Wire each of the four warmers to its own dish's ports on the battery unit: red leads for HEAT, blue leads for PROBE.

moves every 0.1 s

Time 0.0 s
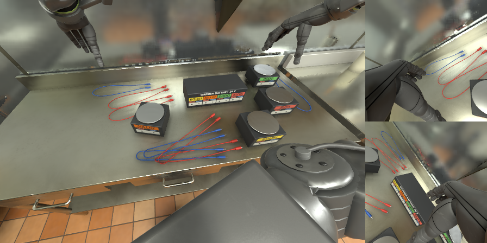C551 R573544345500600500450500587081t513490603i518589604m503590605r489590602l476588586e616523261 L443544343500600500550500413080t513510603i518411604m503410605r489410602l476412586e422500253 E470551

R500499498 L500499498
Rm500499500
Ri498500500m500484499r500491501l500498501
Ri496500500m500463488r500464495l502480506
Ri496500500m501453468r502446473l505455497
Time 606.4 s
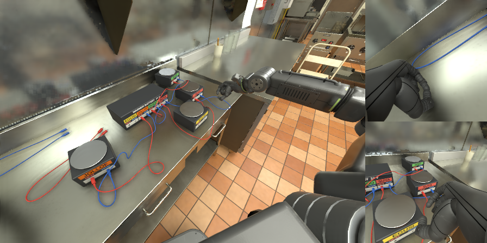C545 R544590377445584502500498600010t514524591i514556592m505537562r492534555l482533550e614549292 L320640286488597522586521454000t514467590i516458591m506463557r492465550l482466545e374561211 E480545

L499506480
hold
L500502493
hold
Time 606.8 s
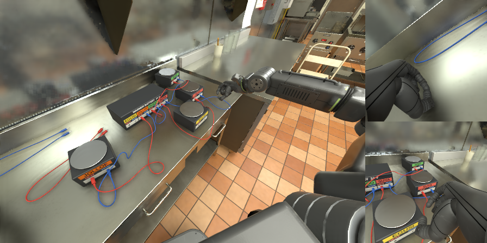C545 R544590377445584502500498600010t514524591i514556592m505537562r492534555l482533550e614549293 L320642283489597522586521454000t515468590i516458591m506463557r492465550l482466546e374561208 E480545

hold
Lt500498499
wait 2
Lt500501500i500498500m500500502r500500501l500500501
L501498500t500506501i499491501r500500502l500501502
L501497500t500509502i498488501l500501503
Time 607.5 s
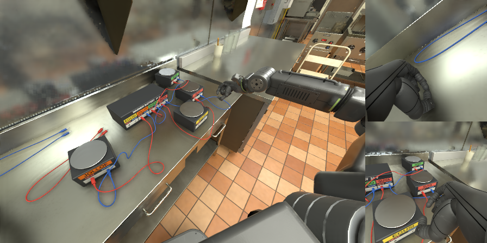C545 R544590377445584502500498600010t514524591i514556592m505537562r492534555l482533550e614549292 L320642282489597522586521454000t514470590i516453591m506463559r492465552l482467547e374561208 E480545

L501494499t500508501i498490501m500500504r500500502
L501484499i499494500
L501473499r500500502l500500501
L500462499l500500501
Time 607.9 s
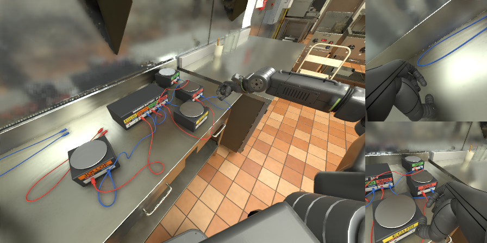C545 R544590377445584502500498600010t514524591i514556592m505537562r492534555l482533550e614549292 L320638282488597522586521454010t514476591i515445592m506463562r492465554l482467549e375560205 E480545

L501459499
L501468499r500501501
L501481499
hold
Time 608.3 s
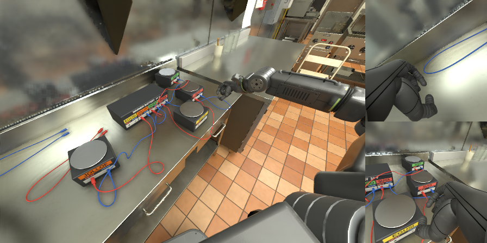C545 R544590377445584502500498600010t514524591i514556592m505537562r492534555l482533550e613549293 L320627282489597522586521454010t514477591i515445592m506463562r492466555l482467550e375558200 E480545

hold
hold
hold
L500482498500499500500
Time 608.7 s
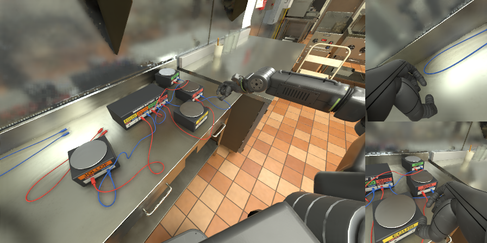C545 R544590377445584502500498600010t514524591i514556592m505537562r492534555l482533550e614549292 L320627282489597522586521454010t514477591i515445592m506463562r492466555l482467550e375558200 E480545

L497464497501498499500
L489445491502492496500
L479438483504487493500
L474446479505483491500
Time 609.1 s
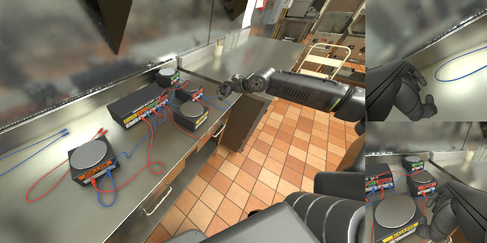C545 R544590377445584502500498600010t514524591i514556592m505537562r492534555l482533550e614549292 L315611279491597523591518463010t514477591i515444592m506463562r492466555l482467550e376556196 E480545

L474460478505483491500
L481477484504487493500
hold
hold
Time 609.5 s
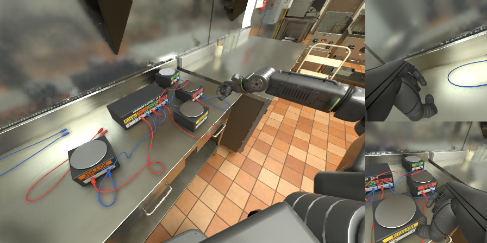C545 R544590377445584502500498600010t514524591i514556592m505537562r492534555l482533550e614549293 L310603275495596526596512475010t514477591i515444592m506463562r492466555l482467550e376556195 E480545

hold
hold
hold
B500500496
L501499499 B500500486
